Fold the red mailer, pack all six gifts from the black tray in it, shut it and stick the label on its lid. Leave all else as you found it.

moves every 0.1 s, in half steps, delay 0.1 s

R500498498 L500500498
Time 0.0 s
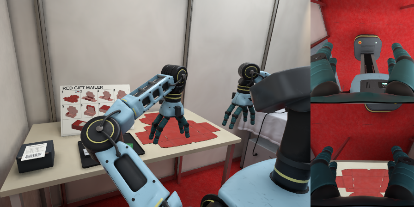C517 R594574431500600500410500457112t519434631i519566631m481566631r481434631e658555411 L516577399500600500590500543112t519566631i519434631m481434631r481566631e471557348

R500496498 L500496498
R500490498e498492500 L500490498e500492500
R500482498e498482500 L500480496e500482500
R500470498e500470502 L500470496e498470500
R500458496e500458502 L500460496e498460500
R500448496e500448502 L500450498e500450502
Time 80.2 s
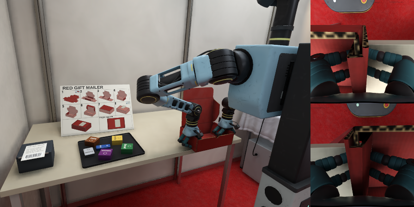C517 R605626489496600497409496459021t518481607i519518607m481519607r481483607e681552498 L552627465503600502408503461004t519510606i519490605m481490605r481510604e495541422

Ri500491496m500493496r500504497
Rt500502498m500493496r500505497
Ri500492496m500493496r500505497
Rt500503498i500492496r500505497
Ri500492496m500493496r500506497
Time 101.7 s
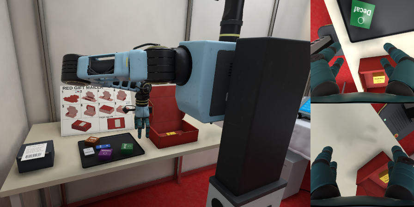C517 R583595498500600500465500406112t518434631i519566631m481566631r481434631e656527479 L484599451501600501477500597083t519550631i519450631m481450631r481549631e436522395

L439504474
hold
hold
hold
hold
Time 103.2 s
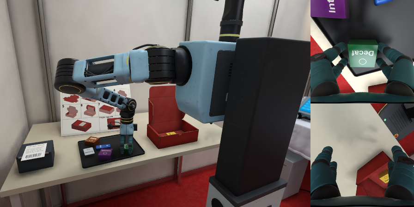C517 R583595498500600500465500406112t518434631i519566631m481566631r481434631e656527479 L470620447500600500492500600058t519536631i519461631m481461631r481539631e436526390

Lt500495500i500505500m500505500r500495500
Lt500500501i500501500m500505500r500495500
Lt500501500m500500499r500495500
Lt500498500i500503500m500503500r500497500
Lt500491498i500512498m500511498r500490498
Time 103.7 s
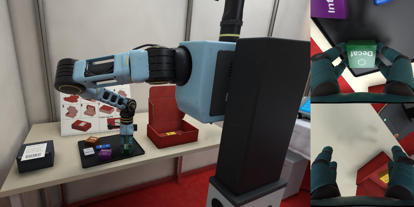C517 R583595498500600500465500406112t518434631i519566631m481566631r481434631e656527479 L470620447500600500492500600053t519533631i519464631m481465631r481534631e436526390

Lt500487498i500520497m500520497r500482496
L502500498t500486497i500522496m500522496r500479495
hold
hold
L502460498
L506422500
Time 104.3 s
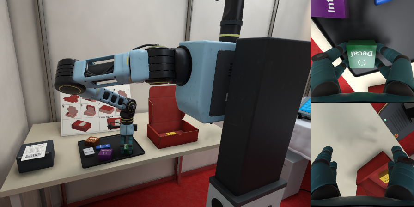C517 R583595498500600500465500406112t518434631i519566631m481566631r481434631e656527479 L470620447500600500492500600048t519531631i519466631m481467631r481532631e436526390

L522400505500494500500
L548404511498486500500
L583424525498474500500
L617446538498462500500e519502595
L643462546498454500500e534510625
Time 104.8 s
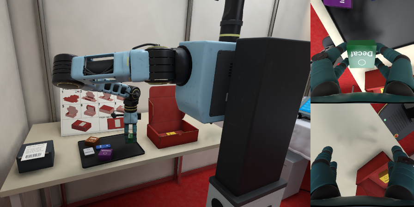C517 R583595498500600500465500406112t518434631i519566631m481566631r481434631e656527479 L476604449500600500486500599048t519531631i519466631m481467631r481532631e435522390

L654472551500452500500e550518638
R502500498 L654482555500464500500e566522640
L648488557500478498500e578522632
L644494561e590520625
L640498564
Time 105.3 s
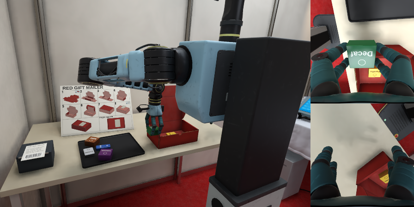C517 R583595498500600500465500406112t518434631i519566631m481566631r481434631e656527479 L504599459499600499460500592048t519531631i519466631m481467631r481532631e445525416

L638502566
L636504568
L622510576
L605516585
L583526597
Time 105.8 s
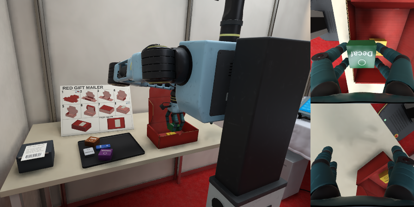C517 R583595498500600500465500406112t518434631i519566631m481566631r481434631e656527479 L531600473499600499458501591048t519531631i519466631m481467631r481532631e466530437

L565536602
L543552585
L524568559
L509580530
L498582512
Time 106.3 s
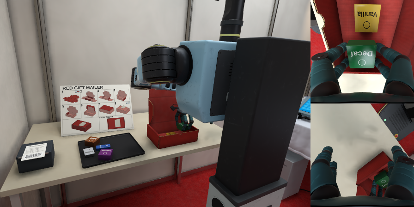C517 R583595498500600500465500406112t518434631i519566631m481566631r481434631e656527479 L545608491500600498458502591048t519531631i519466631m481467631r481532631e487534445

L490566502
L486544496504500500500
L482524493
L482512491
hold
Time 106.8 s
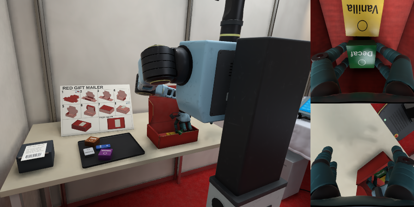C517 R583595498500600500465500406112t518434631i519566631m481566631r481434631e656527479 L544619492500600499458501591048t519531631i519466631m481467631r481532631e491540443

hold
hold
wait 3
L498498496
L496498496
hold
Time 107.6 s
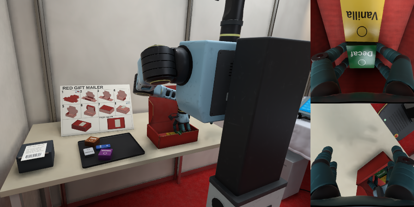C517 R583595498500600500465500406112t518434631i519566631m481566631r481434631e656527479 L543620492500600500458500591048t519531631i519466631m481467631r481532631e489540443

hold
hold
Lt500490498i500515497m500515497r500485497
L500492498t500497499i500505499m500505499r500495499
L500470498t500501500i500499500m500499500r500501500
L498442494t500503500i500497500m500497500r500503500
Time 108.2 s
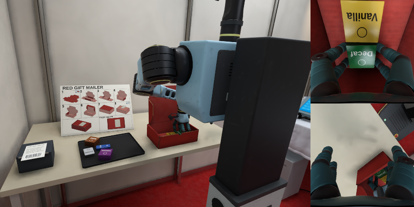C517 R583595498500600500465500406112t518434631i519566631m481566631r481434631e656527479 L542620492500600500458500591050t519532631i519465631m481466631r481533631e489540443

L493418478t500505500i500495500m500496500r500505500
L483406455t500518500i500484500m500484500r500517500
L470412423i500486500
L451426396t500511500i500491500m500489500r500511500
L417448389m500496500
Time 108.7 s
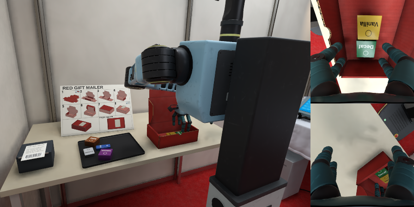C517 R583595498500600500465500406112t518434631i519566631m481566631r481434631e656527479 L540604485500600501458499591081t519549631i519452631m481452631r481548631e480533443

L385468394
L361482404
L347490409
L341494411496502502500e382472374
L339498413496504502500e394470361
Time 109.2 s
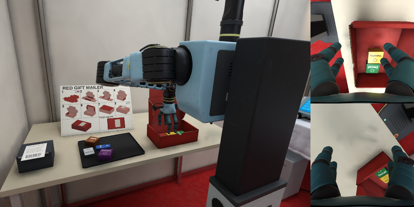C517 R583595498500600500465500406112t518434631i519566631m481566631r481434631e656527479 L516599465501600501458499591083t519550631i519451631m481450631r481549631e455528428

L339500415498512502500e409464349
L339502417498520500500
L338504419498526500500
L336506419498528502500
L336506419498530502500
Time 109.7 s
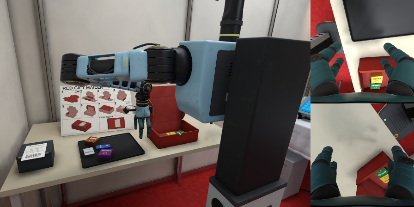C517 R583595498500600500465500406112t518434631i519566631m481566631r481434631e656527479 L484599449501600501469499595083t519550631i519451631m481450631r481549631e436522397

L337506417498530502500
L336506419500530502500
L344506421500528502500
L386504442500522502500
L435502464
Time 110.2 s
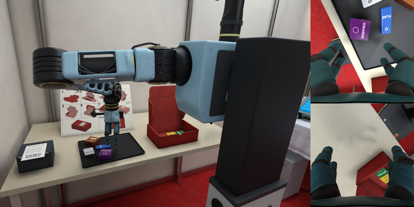C517 R583595498500600500465500406112t518434631i519566631m481566631r481434631e656527479 L453600434501600501488499599083t519550631i519451631m481450631r481549631e435518366

hold
hold
hold
hold
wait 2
L502500500
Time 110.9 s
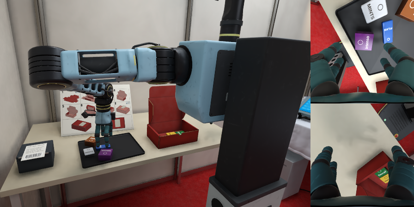C517 R583595498500600500465500406112t518434631i519566631m481566631r481434631e656527479 L447600431500600500492500600083t519550631i519451631m481450631r481549631e437517361

L504500500
hold
hold
hold
L500540502500506500500t500494500i500505500m500504500r500495500
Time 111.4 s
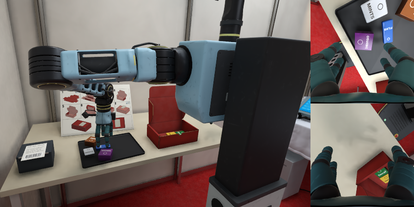C517 R583595498500600500465500406112t518434631i519566631m481566631r481434631e656527479 L447601431500600500492500600083t519550631i519451631m481450631r481549631e437517361

L500578504500510500500
L500600504500510500500m500504500
L500594502t500495500i500505500m500504500r500495500
L500572498t500495500i500505500m500504500r500495500
L502548496t500495500m500504500r500495500
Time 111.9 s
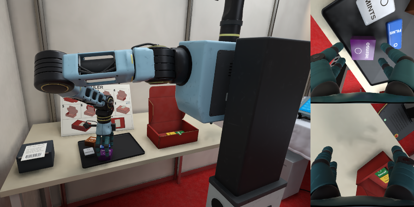C517 R583595498500600500465500406112t518434631i519566631m481566631r481434631e656527479 L447615432501600499497501600070t519542631i519456631m481455631r481544631e435520367

L502526496t500495500i500505500m500504500r500495500
L502512498t500495500i500505500m500504500r500495500
Lt500495500i500505500m500504500r500495500
Lt500495500i500505500m500505500r500495500
Lt500495500i500505500m500505500r500495500
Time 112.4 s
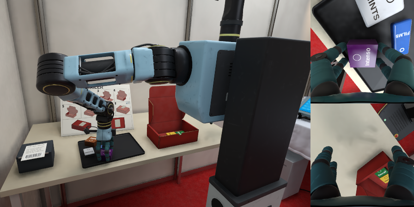C517 R583595498500600500465500406112t518434631i519566631m481566631r481434631e656527479 L447620432500600500497500600056t519535631i519463631m481460631r481537631e435522370

Lt500495500i500505500m500505500r500495500
Lt500501500i500500499m500500499r500495500
Lt500499500i500501500m500501500r500499500
L500492500t500494499i500510499m500509499r500492499
L500460500t500489498i500518497m500517498r500484497
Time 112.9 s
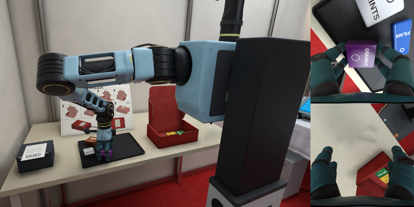C517 R583595498500600500465500406112t518434631i519566631m481566631r481434631e656527479 L447620432500600500497500600053t519533631i519463631m481462631r481533631e435522370

L504424500t500486497i500523495m500522496r500479495
L520406507500496500500m500518497
L543408517500492500500
L581430535500484500500e493492536
L613454550498476500500e488498576
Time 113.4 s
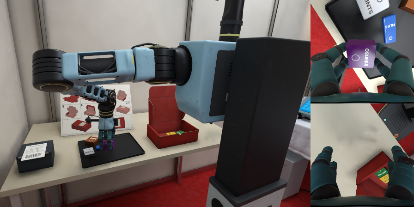C517 R583595498500600500465500406112t518434631i519566631m481566631r481434631e656527479 L451606434500600501494499600049t519530631i519466631m481466631r481531631e436519365

L636470562498472500500
L648480565498468500500
L654482567500468500500
L656484567500468498500
L656486567502468498500
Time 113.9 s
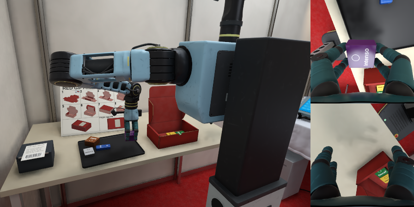C517 R583595498500600500465500406112t518434631i519566631m481566631r481434631e656527479 L478601447499600499475500597049t519530631i519466631m481466631r481531631e434521386

L654488569502468498500e553520654
L650492569502476498500
L642496570
L626504572
L604510575
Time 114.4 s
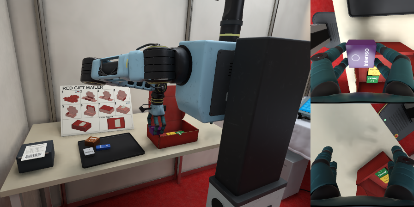C517 R583595498500600500465500406112t518434631i519566631m481566631r481434631e656527479 L507599461499600500459500591049t519530631i519466631m481466631r481531631e445525416

L557524582
L513538586
L486558572
L478574549
L483584525502500500500
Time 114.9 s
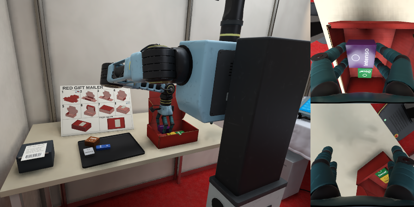C517 R583595498500600500465500406112t518434631i519566631m481566631r481434631e656527479 L516606476500600499459501591049t519530631i519466631m481466631r481531631e458530430

L490584510
L498566504
L502544502
L506522502
L508510502
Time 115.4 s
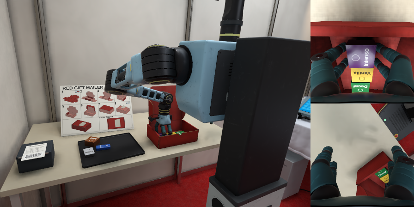C517 R583595498500600500465500406112t518434631i519566631m481566631r481434631e656527479 L515619479500600499459501591049t519530631i519466631m481466631r481531631e462537431

L506504502
L504502500
hold
hold
hold
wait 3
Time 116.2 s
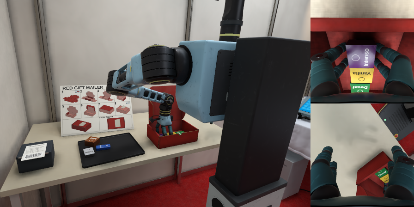C517 R583595498500600500465500406112t518434631i519566631m481566631r481434631e656527479 L516620480500600500459500591049t519530631i519466631m481466631r481531631e463538432

L498498496
hold
hold
L498500498
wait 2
L500498498t500491499i500516498m500513498r500486497
L500492498t500497499i500506499m500505499r500495499
L500470498t500501500i500499500m500499500r500501500
L500444494t500503500i500497500m500497500r500503500e486466504
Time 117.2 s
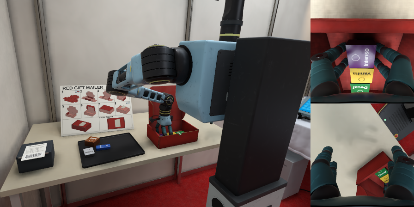C517 R583595498500600500465500406112t518434631i519566631m481566631r481434631e656527479 L516620480500600500459500591049t519531631i519465631m481465631r481531631e463538432

L503418482t500505500i500495500m500495500r500505500e476456499
L507404464t500518500i500483500m500483500r500518500
L508408434t500517500i500485500m500485500
L495422412t500512500i500492500m500491500r500512500
L451446400t500503500m500498500
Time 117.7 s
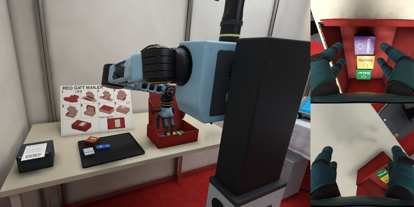C517 R583595498500600500465500406112t518434631i519566631m481566631r481434631e656527479 L517606475500600501459499591078t519546631i519452631m481452631r481545632e458530431

L405468407
L366484426498508500500m500501500
L346494445498518500500
L333500469498528500500
L328502487498536500500e453470390
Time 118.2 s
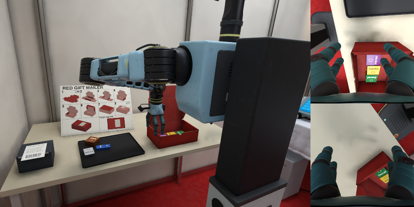C517 R583595498500600500465500406112t518434631i519566631m481566631r481434631e656527479 L500598459500600501462499592083t519549631i519450631m481450631r481549631e442525412

L324504497498540502500
L324504503500542502500
L324504503500542502500
L324504505500542502500
L324504505500542502500
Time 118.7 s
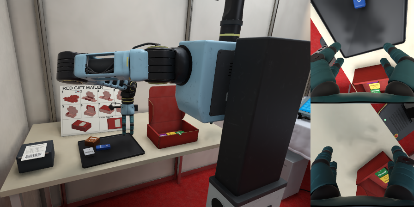C517 R583595498500600500465500406112t518434631i519566631m481566631r481434631e656527479 L466599459501600500487500599083t519549631i519450631m481450631r481549631e435520392

L324504505500542502500
L324504505502542502500
L332504505502540502500
L378502502502528502500
L430500500
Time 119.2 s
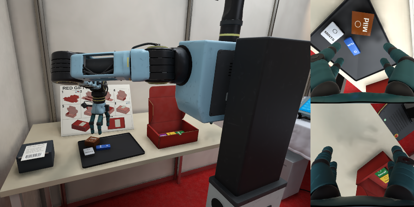C517 R583595498500600500465500406112t518434631i519566631m481566631r481434631e656527479 L431600460501600499516500599083t519549631i519450631m481450631r481549631e434520388

hold
L494498500
hold
hold
hold
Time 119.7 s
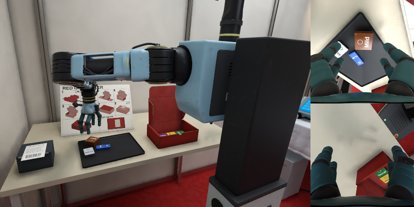C517 R583595498500600500465500406112t518434631i519566631m481566631r481434631e656527479 L422600460500600500523500597083t519549631i519450631m481450631r481549631e435520389

hold
hold
L504498500
hold
hold
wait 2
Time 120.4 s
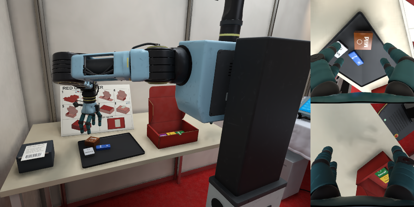C517 R583595498500600500465500406112t518434631i519566631m481566631r481434631e656527479 L422601460500600500523500597083t519549631i519450631m481450631r481549631e435520389

L502540500t500495500i500505500m500505500r500496500e503508516
L502578502e507522532
L500600502t500495500r500496500
L500594500t500495500i500505500m500505500r500496500
L500570498t500495500i500505500m500505500r500496500
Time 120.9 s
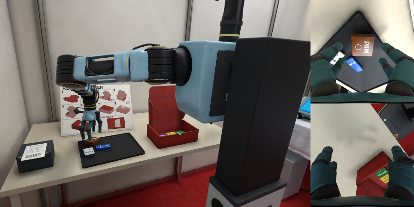C517 R583595498500600500465500406112t518434631i519566631m481566631r481434631e656527479 L422612461501600499523500597074t519544631i519455631m481455631r481546631e435523392

L502548498t500495500i500505500m500505500r500496500
L502526496t500495500i500505500m500505500r500496500
L502514498t500495500i500505500m500505500r500496500
Lt500495500i500505500m500505500r500496500
Lt500495500i500505500m500505500r500495500
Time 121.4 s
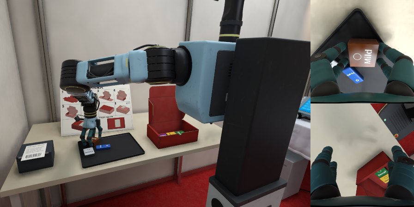C517 R583595498500600500465500406112t518434631i519566631m481566631r481434631e656527479 L422620461500600500523500597059t519537631i519462631m481462631r481540631e437527396

Lt500495500i500505500m500505500
Lt500495500i500505500m500505500r500495500
Lt500501500i500501500m500500499r500495500
Lt500501500m500499500r500495500
L502492498r500495500
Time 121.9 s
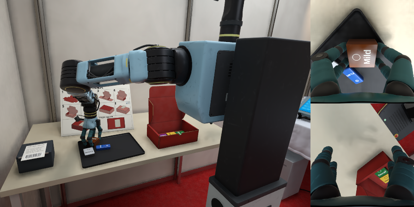C517 R583595498500600500465500406112t518434631i519566631m481566631r481434631e656527479 L422620461500600500523500597053t519534631i519465631m481465631r481534631e437527396

L502458498t500496499i500505499m500505499r500495499
L506420498t500491499i500513498m500514498r500488498
L526402497500496500500t500486498i500521496m500522496r500481496
L552408496500490500500t500487498i500522496m500522496r500480495
L594432493500478500500m500520496r500480495
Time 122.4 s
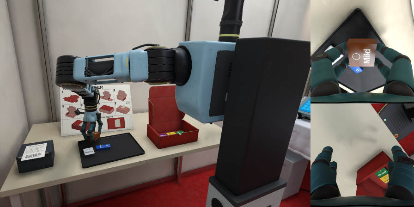C517 R583595498500600500465500406112t518434631i519566631m481566631r481434631e656527479 L424609461500600500522500598049t519532631i519467631m481467631r481532631e435523392

L630456492498468500500
L656474491498462500500r500480495
L670482489498458498500e502494516
L676486489498458498500e505498534
L678488488498458498500e508504548
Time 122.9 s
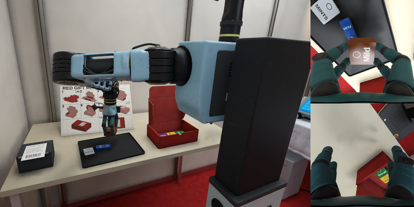C517 R583595498500600500465500406112t518434631i519566631m481566631r481434631e656527479 L450601460499600500500500600048t519532631i519467631m481467631r481532631e435520389

L678488488500458498500e514508562
L678488488500458498500e520512575
L676490489500458498500e529518589
L676490493500458498500e541522603
L670492507500466498500e554526614
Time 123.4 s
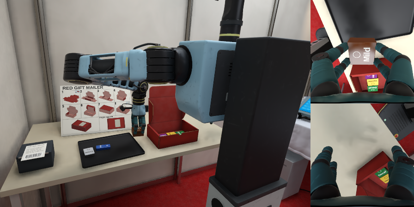C517 R583595498500600500465500406112t518434631i519566631m481566631r481434631e656527479 L485599458499600500471500596048t519532631i519467631m481467631r481532631e437521401

L661494523500476498500e568524620
L653498543e584524623
L646500555
L644502565
L640504568
